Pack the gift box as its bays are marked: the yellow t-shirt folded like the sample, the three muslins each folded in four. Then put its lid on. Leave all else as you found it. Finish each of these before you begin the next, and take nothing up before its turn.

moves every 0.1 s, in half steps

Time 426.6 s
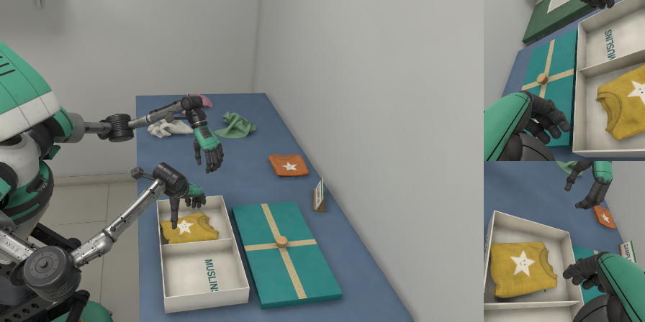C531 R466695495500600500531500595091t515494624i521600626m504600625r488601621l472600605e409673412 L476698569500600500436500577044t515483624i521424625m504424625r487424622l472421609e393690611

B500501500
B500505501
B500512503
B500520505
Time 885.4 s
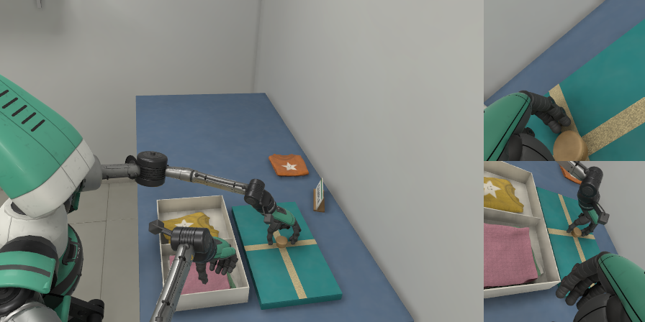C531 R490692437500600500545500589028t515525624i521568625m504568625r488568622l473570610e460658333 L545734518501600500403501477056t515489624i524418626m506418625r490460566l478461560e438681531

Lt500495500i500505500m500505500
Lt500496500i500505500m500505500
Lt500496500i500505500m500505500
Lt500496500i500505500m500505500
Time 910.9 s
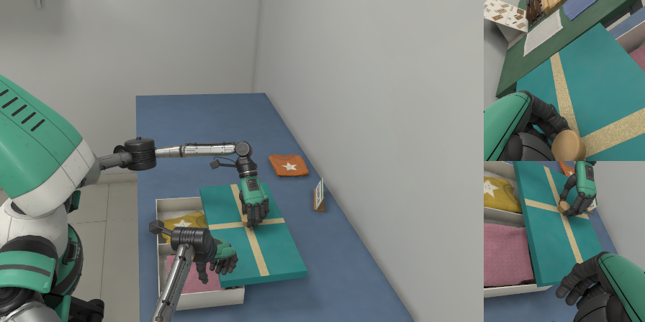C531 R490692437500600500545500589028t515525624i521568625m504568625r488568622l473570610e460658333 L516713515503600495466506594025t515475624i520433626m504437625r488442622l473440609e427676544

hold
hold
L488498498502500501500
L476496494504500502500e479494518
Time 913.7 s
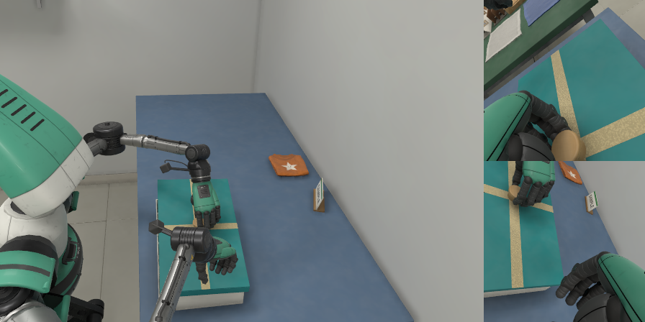C531 R490692437500600500545500589028t515525624i521568625m504568625r488568622l473570610e460658333 L478713507498599511467489594025t515475624i520433626m504437625r488442622l473440609e399672559

L492512498
hold
hold
hold
L499496502496500498500
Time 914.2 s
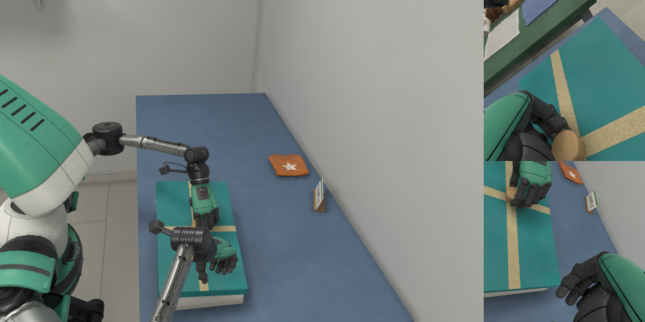C531 R490692437500600500545500589028t515525624i521568625m504568625r488568622l473570610e460658333 L477715507498599510467490594025t515475624i520433626m504437625r488442622l473440609e398673560

L499496502495500497500
L499496502493500496500
L499496502493500496500
L498496504491500495500
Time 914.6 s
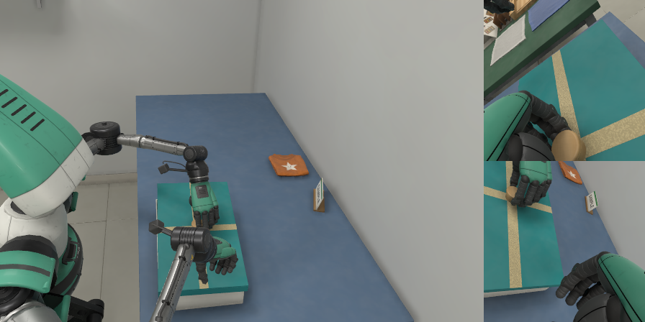C531 R490692437500600500545500589028t515525624i521568625m504568625r488568622l473570610e460658333 L477714507500600506467495594025t514475624i520433626m504437625r488442622l473440609e396673560

L496496503493498496500
L496498503493498496500
L497498501493500496500
L498498504493500496500
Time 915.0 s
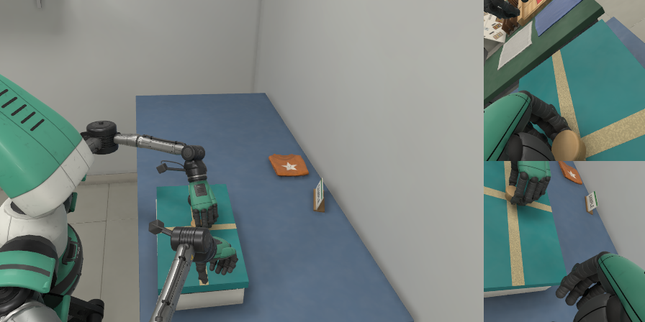C531 R490692437500600500545500589028t515525624i521568625m504568625r488568622l473570610e460658333 L477714508503600500466501594025t514475624i520433626m504437625r488442622l473440609e393673561

L499498502493500496500
L499498502
hold
hold
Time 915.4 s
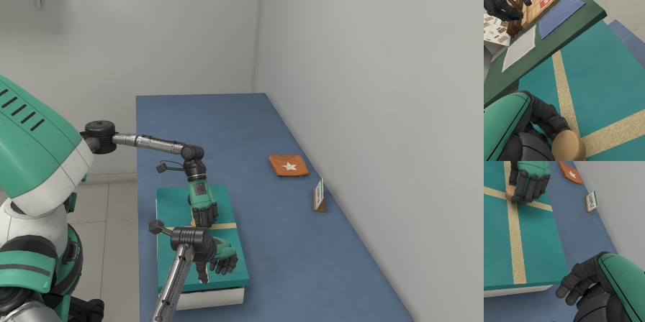C531 R490692437500600500545500589028t515525624i521568625m504568625r488568622l473570610e460658333 L477714508505600497466504594025t514475624i520433626m504437625r488442622l473440609e391673561

hold
L496500498
L494504499500498500500
L493506501
L494506503
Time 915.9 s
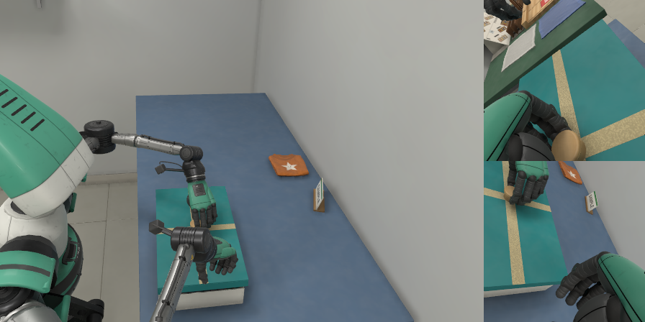C531 R490692437500600500545500589028t515525624i521568625m504568625r488568622l473570610e460658333 L476715508505600497465504594025t514475624i520433626m504437625r488442622l473440609e390672561

L495506502
L495508502
L496508500500498500500
L498508499
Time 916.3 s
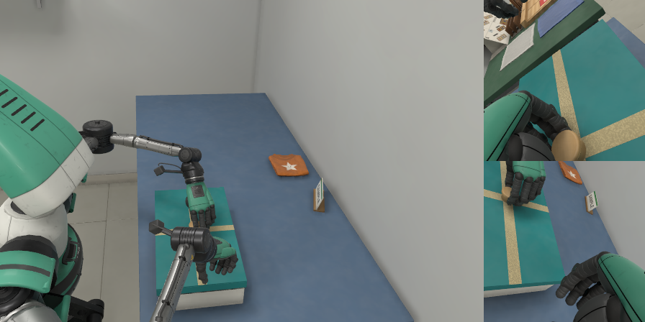C531 R490692437500600500545500589028t515525624i521568625m504568625r488568622l473570610e460658333 L475717508505600497465504594025t514475624i520433626m504437625r488442622l473440609e389672561

L498508499
L500508500
hold
L500502500
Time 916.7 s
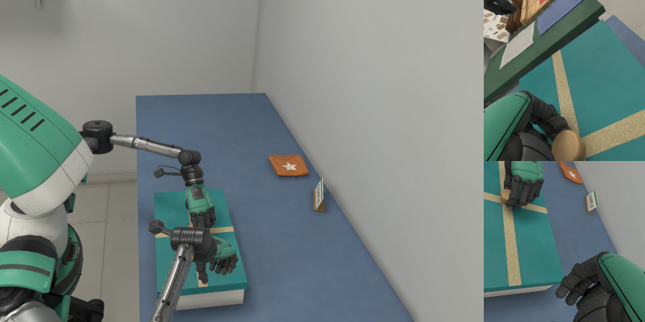C531 R490692437500600500545500589028t515525624i521568625m504568625r488568622l473570610e460658333 L475718508505600497465504593025t514475624i520433626m504437625r488442622l473440609e389673561

hold
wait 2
Lt502482496i500514496m500505498
L498500499500502500500
hold
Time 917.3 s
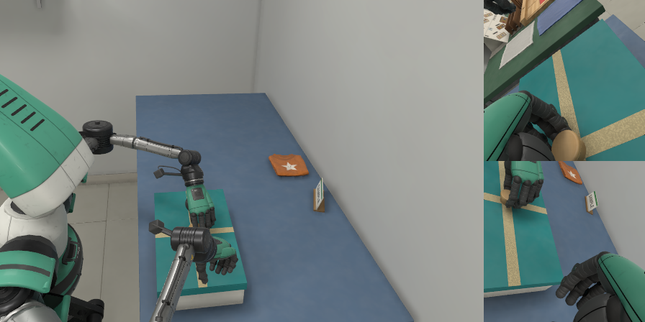C531 R490692437500600500545500589028t515525624i521568625m504568625r488568622l473570610e460658333 L475719508505600497465504593025t514475624i520433626m504437625r488442622l473440609e389673561

L497504501
L499504502
L500506500
L500504500
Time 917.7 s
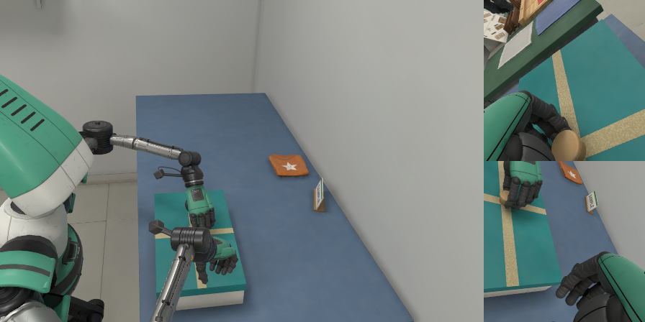C531 R490692437500600500545500589028t515525624i521568625m504568625r488568622l473570610e460658333 L475720508505600497465504594025t514475624i520433626m504437625r488442622l473440609e389673561

L500504500
L500504500
L498504499
L498504499
